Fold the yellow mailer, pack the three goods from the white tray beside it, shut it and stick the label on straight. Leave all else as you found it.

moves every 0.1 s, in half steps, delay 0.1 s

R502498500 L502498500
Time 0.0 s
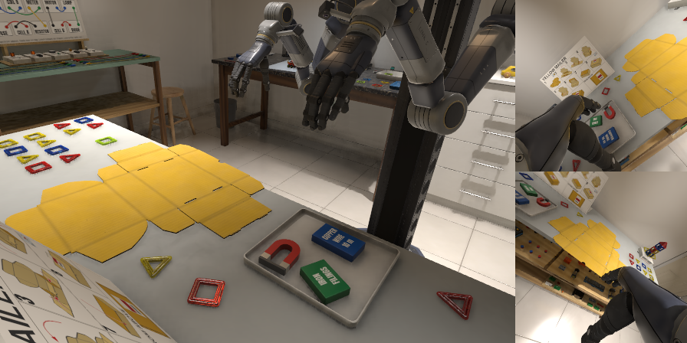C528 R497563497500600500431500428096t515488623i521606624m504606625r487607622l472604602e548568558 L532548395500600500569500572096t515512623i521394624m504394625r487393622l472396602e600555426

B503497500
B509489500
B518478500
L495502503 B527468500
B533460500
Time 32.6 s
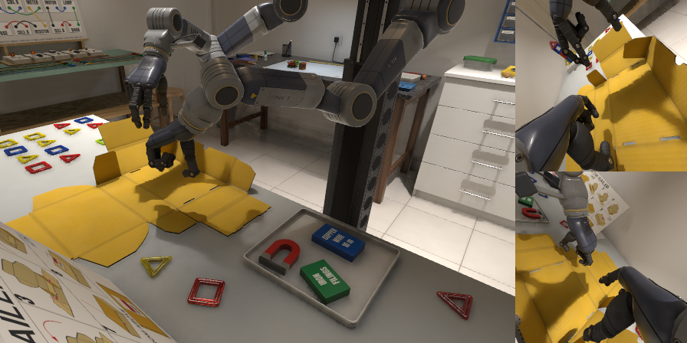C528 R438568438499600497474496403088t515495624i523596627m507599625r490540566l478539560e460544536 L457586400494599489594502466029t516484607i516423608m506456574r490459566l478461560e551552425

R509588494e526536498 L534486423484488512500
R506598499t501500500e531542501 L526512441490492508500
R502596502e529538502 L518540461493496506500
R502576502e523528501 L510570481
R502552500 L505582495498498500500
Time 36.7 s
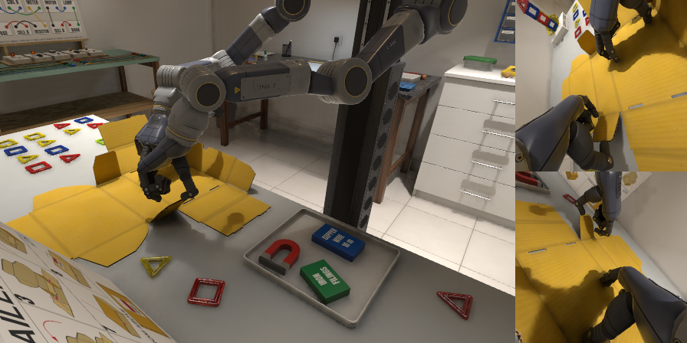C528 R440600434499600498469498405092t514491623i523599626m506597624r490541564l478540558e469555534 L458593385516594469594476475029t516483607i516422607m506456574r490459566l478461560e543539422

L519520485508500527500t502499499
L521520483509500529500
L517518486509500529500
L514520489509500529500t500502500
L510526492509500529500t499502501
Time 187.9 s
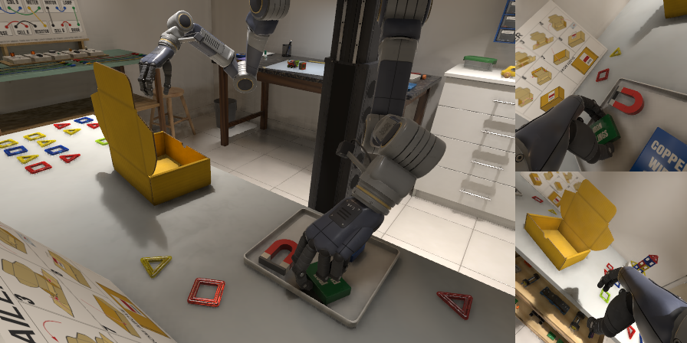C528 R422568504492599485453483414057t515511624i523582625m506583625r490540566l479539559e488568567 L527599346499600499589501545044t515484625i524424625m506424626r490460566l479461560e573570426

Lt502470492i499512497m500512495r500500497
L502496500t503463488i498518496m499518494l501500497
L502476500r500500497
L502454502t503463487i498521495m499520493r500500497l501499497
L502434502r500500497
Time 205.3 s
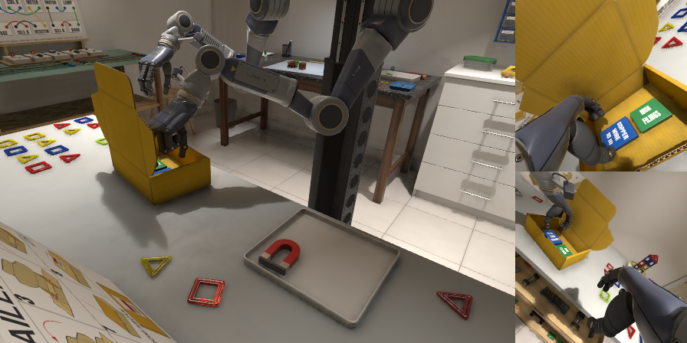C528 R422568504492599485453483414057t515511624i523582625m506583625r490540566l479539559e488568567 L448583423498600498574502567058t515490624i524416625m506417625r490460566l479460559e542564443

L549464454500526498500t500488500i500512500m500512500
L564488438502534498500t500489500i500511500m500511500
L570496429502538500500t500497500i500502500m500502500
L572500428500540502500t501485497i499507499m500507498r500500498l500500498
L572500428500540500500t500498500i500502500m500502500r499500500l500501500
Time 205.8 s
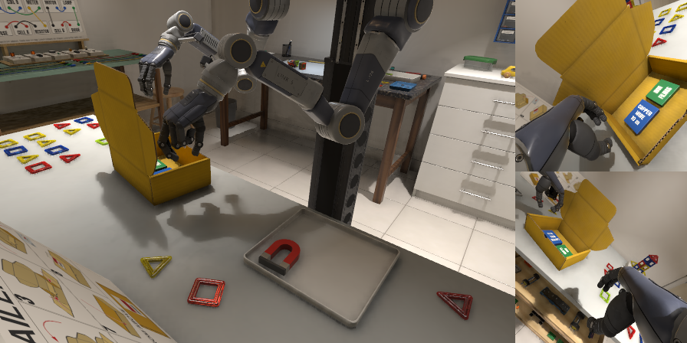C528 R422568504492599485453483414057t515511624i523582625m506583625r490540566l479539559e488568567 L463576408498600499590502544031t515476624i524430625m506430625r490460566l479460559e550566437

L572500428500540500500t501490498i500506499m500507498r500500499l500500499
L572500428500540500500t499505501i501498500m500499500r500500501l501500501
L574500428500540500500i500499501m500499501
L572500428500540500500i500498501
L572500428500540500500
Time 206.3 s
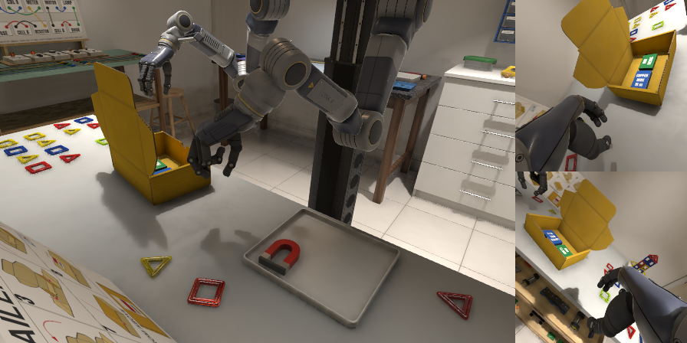C528 R422568504492599485453483414057t515511624i523582625m506583625r490540566l479539559e488568567 L482577388498600500600502507025t515473624i524432625m506433625r490460566l479461559e559567429

L572500428500540498500
L572500428498540498500
L572500428498540500500
L571504431500540500500
L569514433500538500500
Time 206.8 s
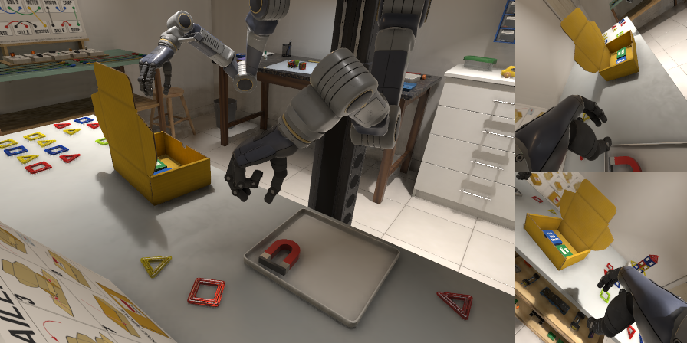C528 R422568504492599485453483414057t515511624i523582625m506583625r490540566l479539559e488568567 L502577368498600500595502468026t515474624i524433626m506433626r490460566l479461559e564560415

L566530436500538500500
L557542442500538498500
L534528468498524498500
L512508491
hold
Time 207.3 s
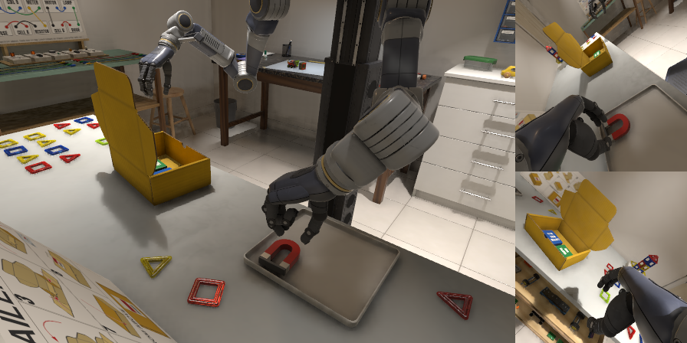C528 R422568503492599485453483414057t515511624i523582625m506583625r490540566l479539559e488568567 L516584354498600501582502442026t515474624i524433626m506433626r490460566l479461559e567548402

hold
hold
hold
L500500502
L499500504
hold
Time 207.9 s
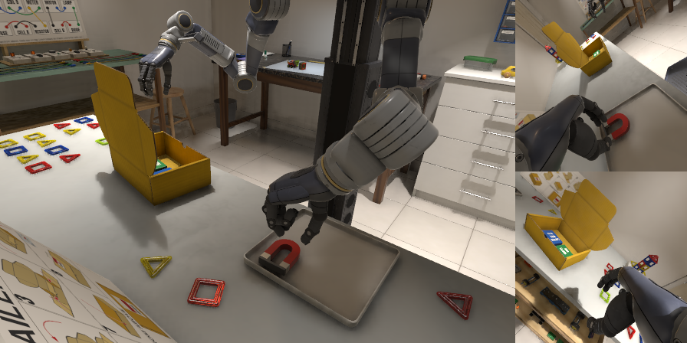C528 R422568504492599485453483414057t515511624i523582625m506583625r490540566l479539559e488568567 L515585354499600501582501442026t515474624i524433626m506433626r490460566l479461559e567548402

hold
hold
L502526500
L502552498500502500500
L502552500
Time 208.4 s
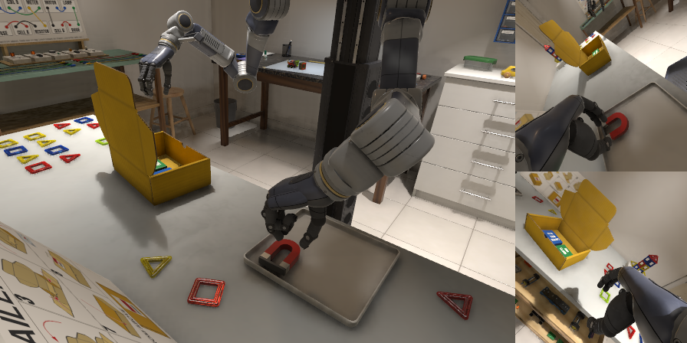C528 R422568504492599485453483414057t515511624i523582625m506583625r490540566l479539559e488568567 L515589354499600501582501442026t515474624i524433626m506433626r490460566l479461559e567549403

L502540500
L502536502
L500532502
L500518502
L502506502m500498500
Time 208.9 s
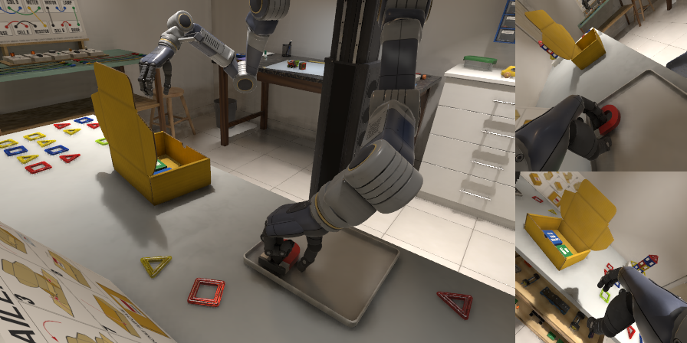C528 R422568504492599485453483414057t515511624i523582625m506583625r490540566l479539559e488568567 L515599354499600501581502442026t515474624i524433626m507434625r490460566l479461559e567549404

L502506502t500496500i500505500m500504500
hold
Li500506500
Lt500496500i500506499m500504500
Li500506500m500504500
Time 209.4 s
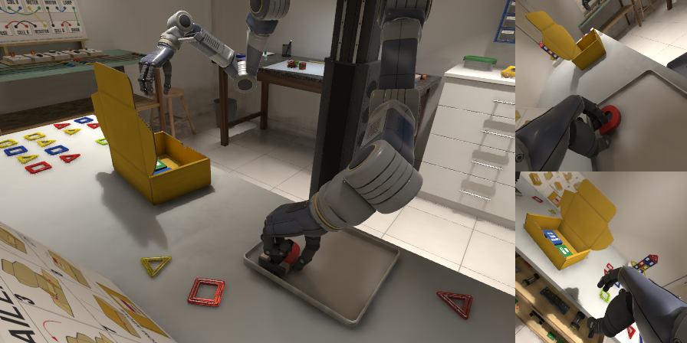C528 R422568504492599485453483414057t515511624i523582625m506583625r490540566l479539559e488568567 L515599354498600501581502442018t515470624i524438626m507437625r490460566l479461559e567549404

Lt500497500i500501500m500504500
Lt500497501m500499501
Lt500497500
Lt500496500
Lt500498500i500502500m499500500
Lt501486495i499509497m499507497r500500499l500500499
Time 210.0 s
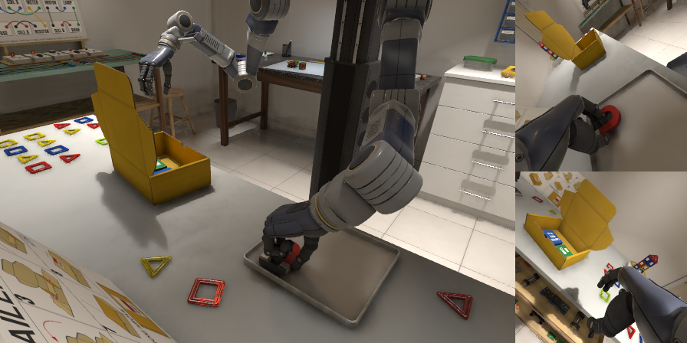C528 R422568504492599485453483414057t515511624i523582625m506583625r490540566l479539559e488568567 L515599354498600501581502442012t515466625i524439626m507439625r490460566l479461559e567549404

Lt503473488i497515494m499514493r500500497l500500497
Lt505464481i496520491m499518490
Lt505465482m499517491r500500497
L504492501r500500497l501499498
L502470502l501499498
L502444502500500500500r500500497l500499498
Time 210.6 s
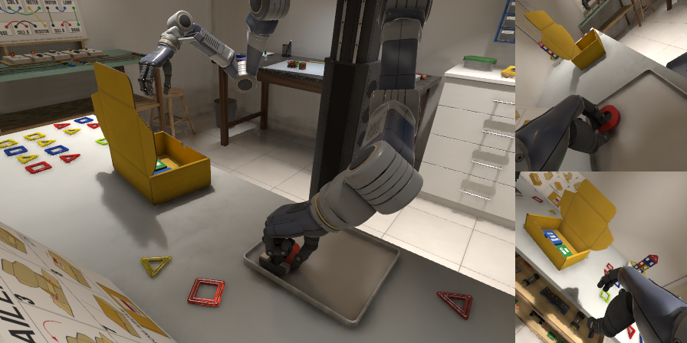C528 R422568504492599485453483414057t515511624i523582625m506583625r490540566l479539559e488568567 L515599354498600501581502442007t515463624i522440625m505441624r490460562l479460556e567550404

L502422502
L502430502m500517492r500500497l500500498
L500464502
Lt505467483r500499498l500499498
hold
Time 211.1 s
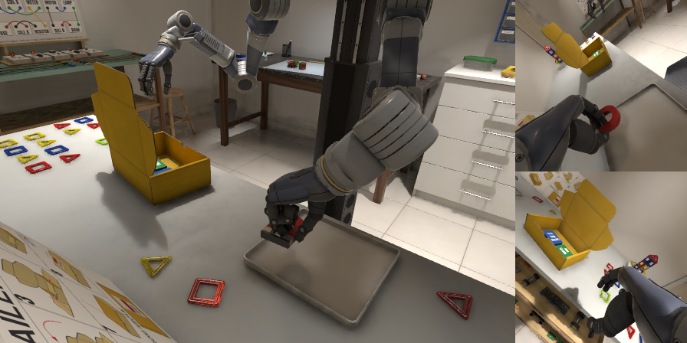C528 R422568504492599485453483414057t515511624i523582625m506583625r490540566l479539559e488568567 L515584354498600500581501442007t515463624i522441625m506441625r491460558l479460553e567548402

hold
L476470528500482500500r499499499l500499499
L451444554500464500500
L440452571500460500500
L435472576500458502500t504467483m498517491r500498499
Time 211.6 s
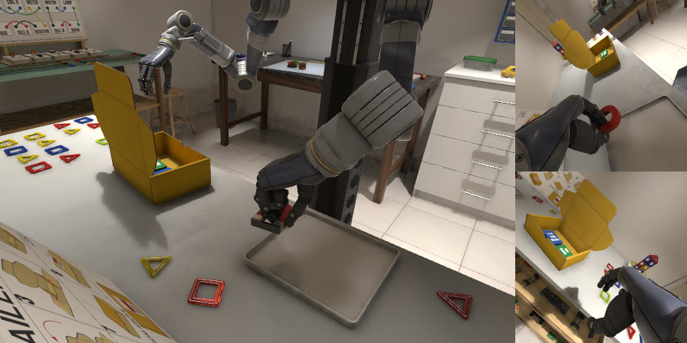C528 R422568503492599485453483414057t515511624i523582625m506583625r490540566l479539559e488568567 L510579360499600500588501453007t515463624i522441625m507441625r490459557l478458551e565553407

L432488579502458502500
L432496579502458500500
L430498579500458500500
L430498581500458502500
L432498581500458502500
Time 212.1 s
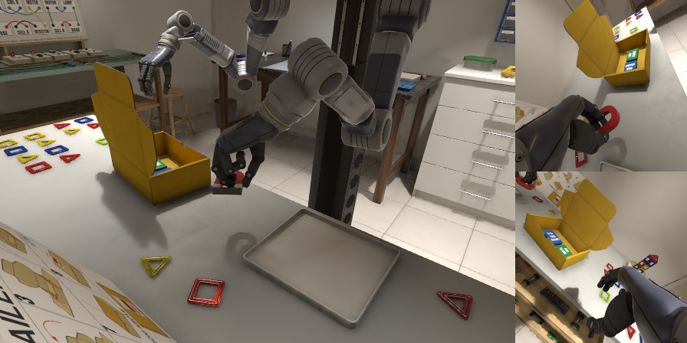C528 R422568504492599485453483414057t515511624i523582625m506583625r490540566l479539559e488568567 L490575381499600500600501492007t514463624i522440625m503441625r490457556l478458551e561565423

L432498581500458502500
L430498581500458502500
L430498581500458500500
L432498581500456500500
L432498579500456502500
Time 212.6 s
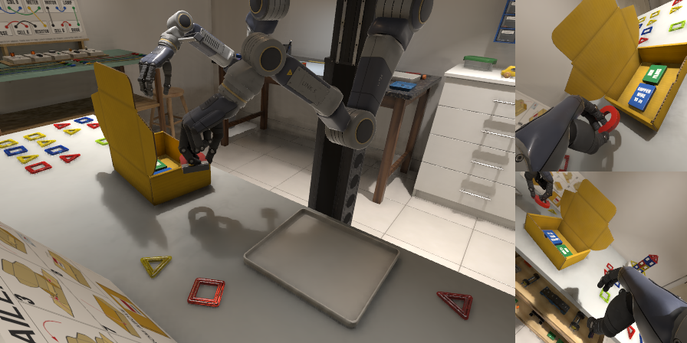C528 R422568504492599485453483414057t515511624i523582625m506583625r490540566l479539559e488568567 L470575404499600499595501532007t514463624i522440625m503441625r490457556l478458551e555568435

L432498579500458502500t503467483
L435504574500460502500
L452522558500470502500
L471544537500480500500
L489564517
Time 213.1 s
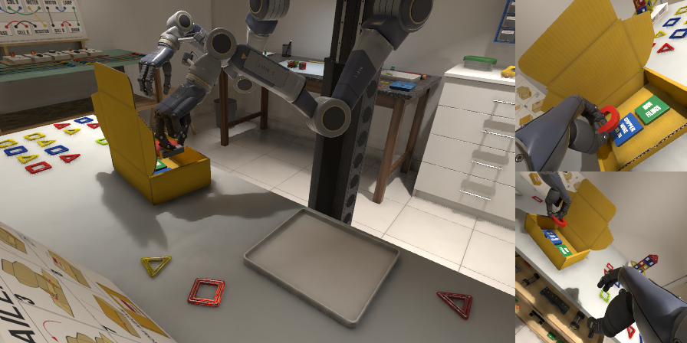C528 R421568504492599485453483414057t515511624i523582625m506583625r490540566l479539559e488568567 L452578424499600499577502564007t514463624i522440625m503441625r490457556l478458551e543564442

L499574504
L504564499500500502500
L504544499t502474489i499515494m502514493
L502520500t500491497i500505498m501505498
L502504502t500501500i500499500m499499500
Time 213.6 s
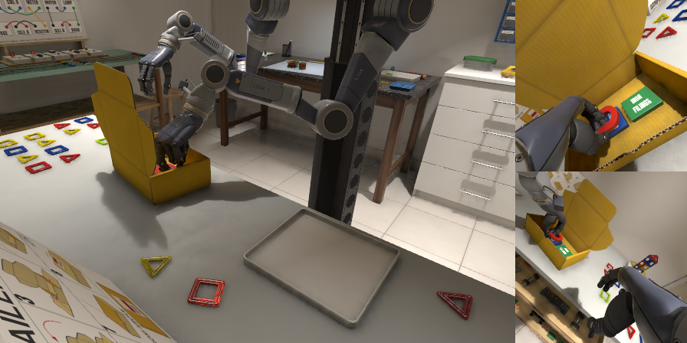C528 R422568504492599485453483414057t515511624i523582625m506583625r490540566l479539559e488568567 L450595426499600499574502567008t514463624i522440625m504441625r490457556l478458551e546567445

Lt500502500i499497500m499498500
Lt500503500i499497500m499496500
Lt500503500i499496500m499496500
Lt501505500i501496500m501494500r500502503l501502503
Li502498500m501493501r500502506l500501503
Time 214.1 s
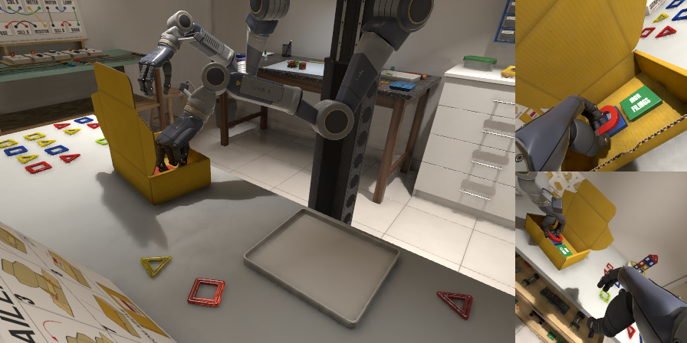C528 R422568504492599485453483414057t515511624i523582625m506583625r490540566l479539559e488568567 L450595426498600498574502567015t513467624i521437625m503438624r490457556l478458551e547567445

Li502500500m503493501r500501504l500501504
Lm503494501r500500503l500501502
Lt501501500r500500502l501503504
Lm503496501l501502503
Lm502497501r500500502l501501504
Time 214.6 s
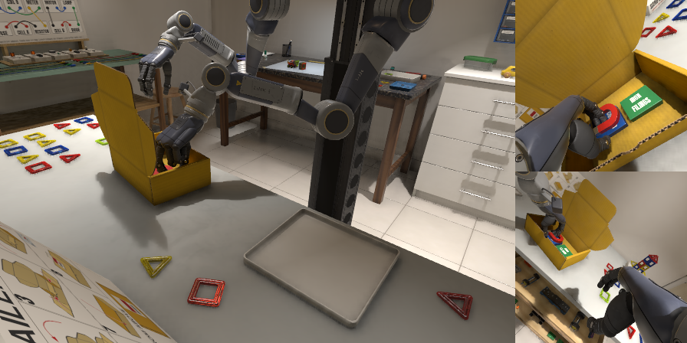C528 R422568504492599485453483414057t515511624i523582625m506583625r490540566l479539559e488568567 L450595426498600498574502567023t514471624i523434626m506432625r490459562l478460556e547567445

Lr500500502l500500502
Li500502500m501498501r500500502
L502494500m500499501r500500502
L502460500
L502422500t500503500i500500499m499498500r500501501e476480485
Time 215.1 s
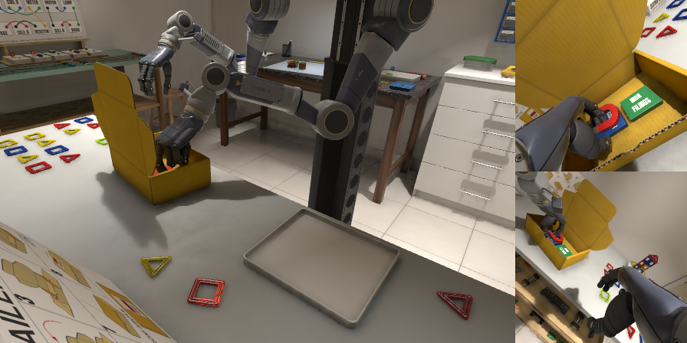C528 R422568504492599485453483414057t515511624i523582625m506583625r490540566l479539559e488568567 L450595426499600498574502567024t515472624i524434626m508430626r490459565l479462559e546567445

L500402498500500502500i500498499m499502499e471476482
R507500494t500501500 L498398492497500507500i500497500e470474484
R519506465498498500500t500506500i500497500m500497500r500500499e508520461 L491398486495502515500
R532514433497496503500t500502500i500498500r500499500e519536428 L485400479493504524500m499501500
R539520419497494503500t500507500i500496500m500497500r500500499e524532435 L484402473494504528500
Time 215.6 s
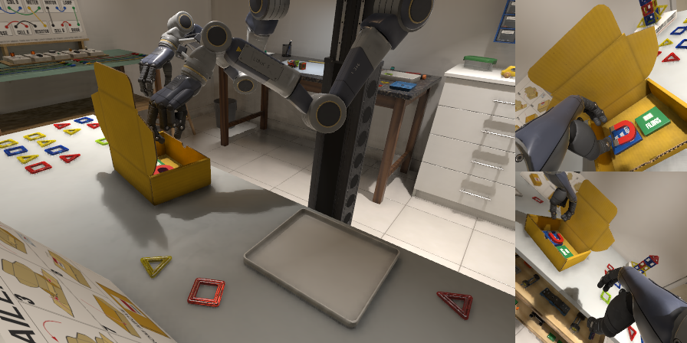C528 R423569501492598484453482413055t515512624i523582625m506582625r490540566l479539559e489570563 L448570424492600496574508567027t515475624i524433625m507431625r490460566l479462559e540562441

R539520419497494503500t500499500i500499500m500499500r500500501 L482402473492504530500
R540518421495494503500 L482402475492504530500
R540518421495494503500i500501500 L483404477492502528500
R539518419497494503500 L480404476492502528500
R537520420496494501500 L480410474492504528500
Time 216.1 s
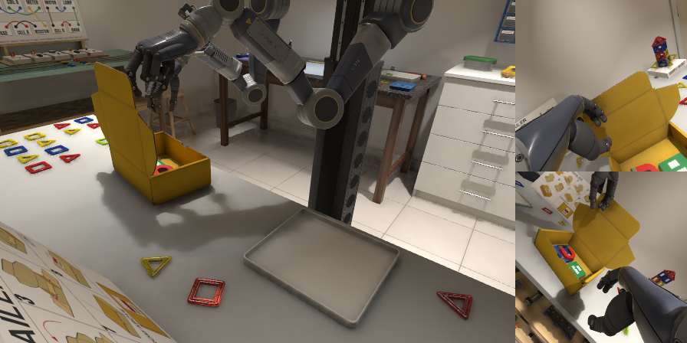C528 R433575478491598480459478412051t515514624i523580625m506580625r490540566l479539559e496576549 L442543417465593490571533563027t515474624i524432625m506432625r490460566l479462559e536557437

R537520420494494501500 L475440469495504522500
R537518426495496503500 L470474466497502513500
R525510455497498503500e499500496 L481492480
Re497498503 L497498495
R502498502
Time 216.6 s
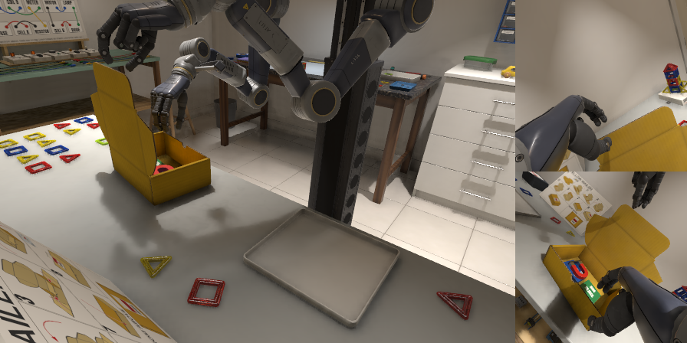C528 R442580458490597477463475411052t515513624i523580625m506580625r490540566l479539559e497577545 L434529409451586488566546559027t515474624i524432625m506432625r490460566l479462559e533553434

hold
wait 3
L504498499
hold
hold
hold
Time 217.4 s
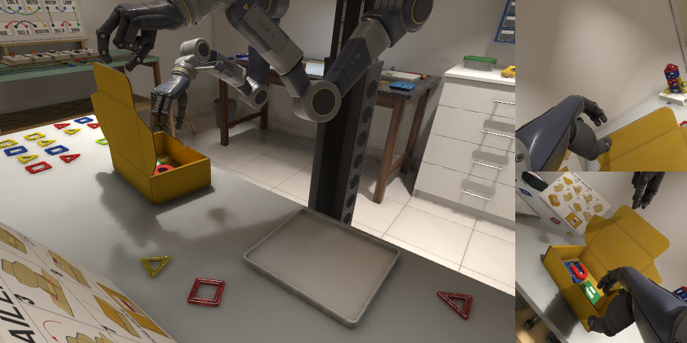C528 R442579458490597476463474411052t515513624i523580625m506580625r490540566l479539559e497577545 L434529409450586487566547559027t515474624i524432625m506432625r490460566l479462559e533553434

R504526501 L504510501t500496500i500505500m500505500
R505550503 L504522501
R512548508 L504528501t500496500i500504500
R515536511 L504526501t500497499i500503499m500502499l500499500
R512520508 L504514501t501485496i499508498m500507497r500500498l500499498
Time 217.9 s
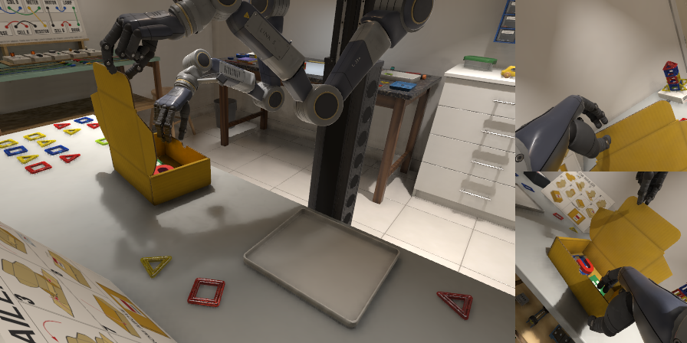C528 R443589459490596476463474411052t515513624i523580625m506580625r490540566l479539559e510579538 L434534409450586487566547559019t515471624i524437626m506437625r490460566l479462559e535555435

Lt500497500i500505500m500505500r500500501l501500500
Lm500503501r500500501
Lt499503503i501502501m500502502
Lt500500501i500504500m500504500l500500501
Lt500497500i500505500m500505500
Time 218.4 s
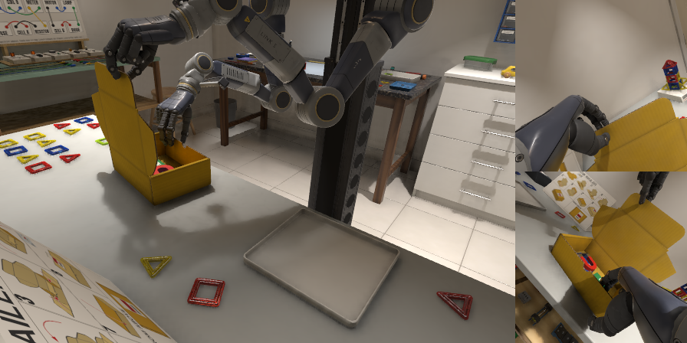C528 R444590460490597476463474411052t515513624i523580625m506580625r490540566l479539559e517578532 L434535409450586487566547559008t515466624i524443625m506442625r490460566l479461559e536556435

L504500499t500494500i500506500m500505500
Lm500505500
Lt500493498i499504498m500503498r500500499l500500499
Lt502480491i496512494m499508494r500500497l500500498
Lt504468483i495517491m499513491l501500497
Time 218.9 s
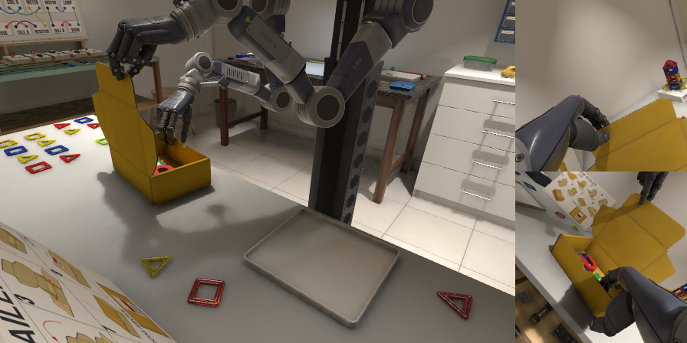C528 R444590460490597476463474411052t515513624i523580625m506580625r490540566l479539559e517578533 L435535409450586487566547559001t515463625i524446626m506448625r490460566l479461559e536556435

Lt505466481i495519491m499515491r500500497
Lt505467482i496519491r500500497l501499497
L504496501498500502500t505468483r500500497
L512500510497500505500m500515491r500500497l500500498
L520506518495500505500t504468483r500500497l500500498
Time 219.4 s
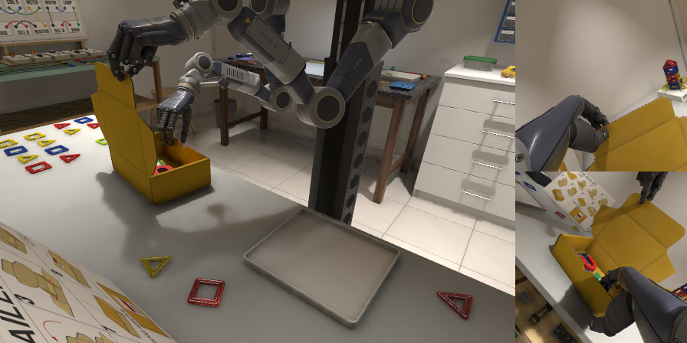C528 R444590460490597476463474411052t515513624i523580625m506580625r490540566l479539559e517578533 L435536409450586487565547559000t516460623i524447625m505448624r490460561l479460555e536556435

L523514519490500510500
L520522518485500516500r500499497l500499498
L518530514482500518500
L515538513480500521500
L515546511480498521500t503470484i494520490r499499499l500499499
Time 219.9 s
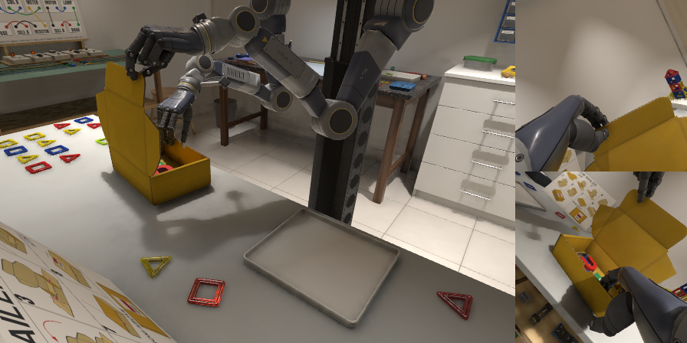C528 R444590460490597476463474411052t515513624i523580625m506580625r490540566l479539559e517578533 L440537414437574476556565552000t516459623i524447626m505448624r491459557l479460552e546565440

L512554510480498521500t504469483i495519491
L508560506480500519500
L505564503481500517500m499518490r500499499l500499499
Ri501500500 L504560499483498516500
L506552501485498516500t504474486i498517492m499515492
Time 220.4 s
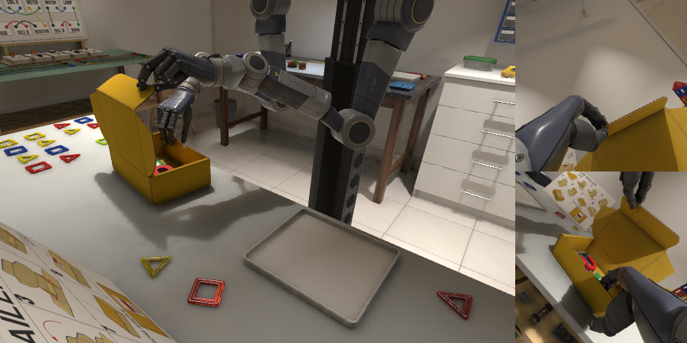C528 R444590460490597476463474411052t515513624i523580625m506580625r490540566l479539559e516578533 L443545417423552463540584536000t515458623i522446626m506446625r490458556l478458551e562575449

L510544498492500508500t502487495i500506498m499507497
L510542490t500498499i500498500m498500500r500501501l500501501
L510542488t499499499i497496501m497499500
Ri499500500 L506544488505498495500t500500498i499496500m499499499
L502542491507498494500t500501499i500497500m499501498
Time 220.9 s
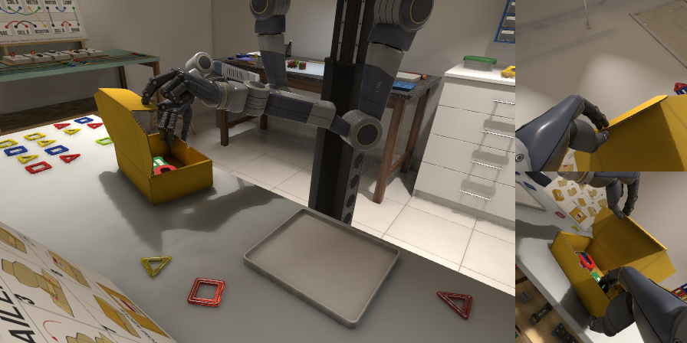C528 R444590460490597476463474411052t515513624i524580625m506580625r490540566l479539559e516578533 L444553416420545460534589531007t515463624i523443626m506438627r490459557l478459552e568577453

L503540493507498494500t500508500i500489499m499496498r500501502l501501502
L500538492506500492500t500520500i499482499m499488497r500499504l501502503
L498534492506500492500t500523501i500481499m499481497r500501505l501501505
L499524494t500516501i501486500m499483498
L502512498503498497500m499489499r500500502l500500504
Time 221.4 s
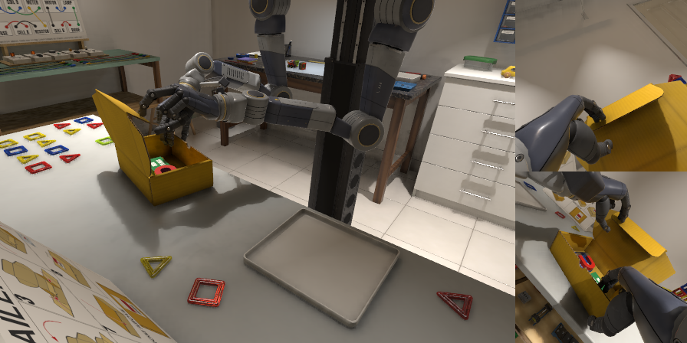C528 R444590460490597476463474411052t515513624i523581625m506580625r490540566l479539559e516578533 L444562415422550462538586535046t515482624i523424625m506419624r490460561l479461556e569577454

R498482498 L509484504505498495500i501498500r500500502l500500502
R493460497 L517454511508500492500m500500501r500500502l500500502
R490444502 L528440506510500490500m501505501r500500502
R484428510 L543440490510500490500m501507501r500500502
R471424509499504494500t500508500i500493500m500493500 L547450471514502489500t500492500m501506501
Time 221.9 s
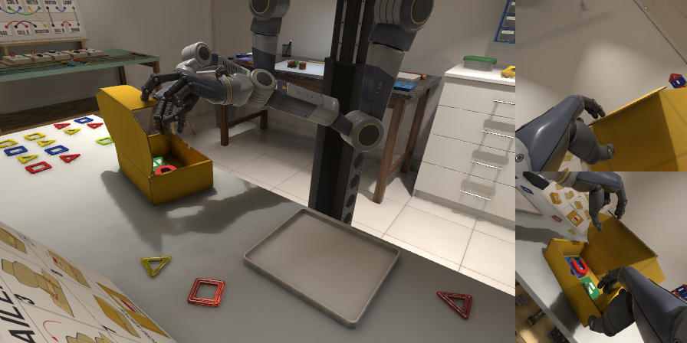C528 R442581460490597476463474411052t515513624i523581625m506580625r490540566l479539559e503578543 L449553415426558465543580541054t515487624i524420625m506414624r490460565l478461559e569577453

R453434500495510485500t500512500i500488500m500488500 L537466457521504485500t500489500m500511501
R435446492490516476500i500488500 L522482452531504483500t500489500m500511501
R421456487489520470500t500508499i500497500m500497499r500500499e400452504 L509496449539506483500t500497500m500512500
R414460484489520468500t499500500i500498500m500498500 L502504446545506482500t500497500m500505500
R413460485487522468500t500505499i500496499m500496499 L502506444545506480500t500499499i500502500m500501499
